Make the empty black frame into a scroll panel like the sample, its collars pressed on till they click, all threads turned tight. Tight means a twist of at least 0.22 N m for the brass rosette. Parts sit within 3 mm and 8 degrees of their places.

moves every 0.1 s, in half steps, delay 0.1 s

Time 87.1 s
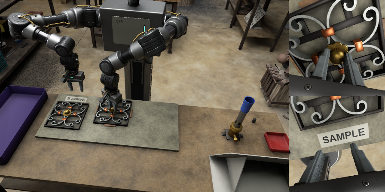C543 R406713486500600500400500509051e352620498 L461722459500600500429500570027e511615456

L503502501500624500500e501508497
L503502501500624500500
L503502501500624500500e502500499
L503502501500624500500e500502500
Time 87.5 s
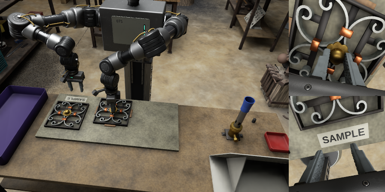C543 R406713486500600500400500509051e352619498 L461722459500600500505500600027e511616456

L503502501500624500500e504504498
L503502501500624500500e504504498
L503502501500624500500e500500500
L503502501500624500500
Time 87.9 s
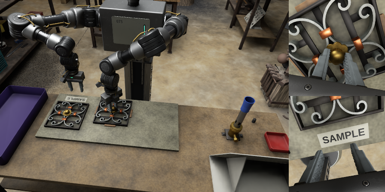C543 R406713486500600500400500509051e352620498 L461722460500600500570500571027e511616456

L503502501500624500500
L503502501500616500510
L503502501500578500500
L503502501500536500500
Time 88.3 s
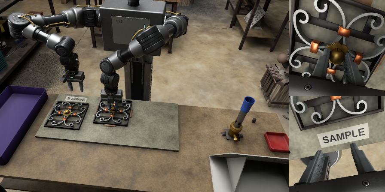C543 R406713486500600500400500509051e352620498 L461722460500600500600500497027e509612458

hold
L499498498
hold
hold
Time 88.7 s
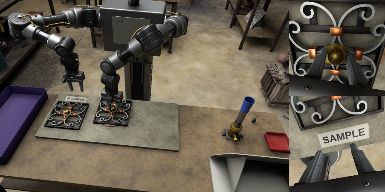C543 R406713486500600500400500509051e352620498 L462723460500600500596500472037e509611459

hold
hold
L500500500500456500500
L500500500500414500500
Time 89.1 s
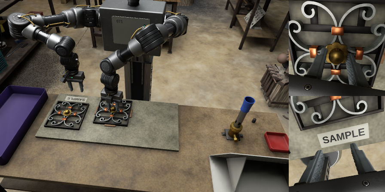C543 R406713486500600500400500509051e352620498 L462722459500600500596500474037e509611459

L501500502500390500500
L502500499500388500500
L500500500500386500500
L500500500500386500500
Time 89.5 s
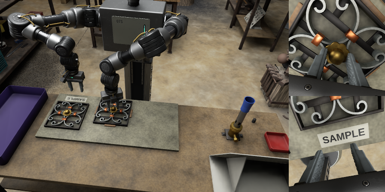C543 R406713486500600500400500509051e352620498 L461722459500600500590500544037e512616456

L501500502500386500500
L500500500500386500500
L500500500499386498500
L500500500499386498500
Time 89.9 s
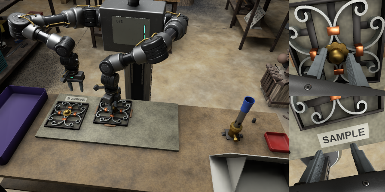C543 R406713486500600500400500509051e352620498 L461722460500600500534500594037e515622454

L501500502500388500500
L500500500500386500500
L500500500500386500500e502512499
L500500500500388500500e500498500
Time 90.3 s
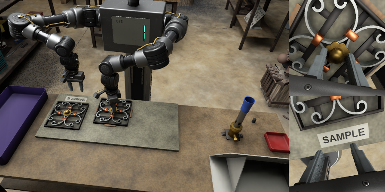C543 R406713486500600500400500509051e352620498 L461722460500600501460499591037e516628453

L500500500500386500500
L503500501499386498500e498500501
L502500499499386498500
L500500500500394500500e498492501
